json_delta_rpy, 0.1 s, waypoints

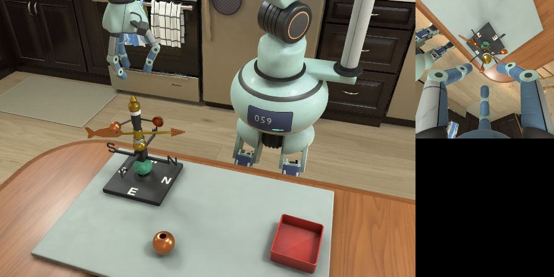R 392 -279 359, 1 1 -100, 38 -93 0, 51, tips 0 -34 147, 29 17 147, -29 17 147. Base. Camera 1069 143 720, -76 -27 -59, -33 94 -1

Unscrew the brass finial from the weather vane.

{"arm": {"position": {"x": 0.8, "y": 0.0, "z": -18.9}, "rotation": {"roll": -0.4, "pitch": -0.1, "yaw": 0.5}, "thumb": {"thumb_x": 0.0, "thumb_y": -0.2, "thumb_z": 0.0}, "index": {"index_x": 0.9, "index_y": 0.6, "index_z": 0.3}, "middle": {"middle_x": -0.8, "middle_y": 0.7, "middle_z": 0.3}}, "base": {"forward": 0.3, "left": 0.3, "turn_left": 0.0}}
